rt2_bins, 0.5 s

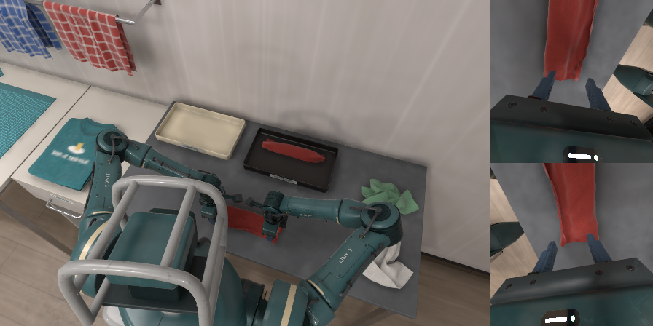R 367 -111 60, 3 0 -100, 100 3 3, 58. L 361 95 61, 4 0 -100, -100 -4 -4, 58. Base. Camera -62 -192 1122, 52 21 -83, 33 -94 -3

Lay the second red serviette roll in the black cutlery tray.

0 148 119 132 127 133 125 98 147 135 132 128 134 124 97 128 128 128
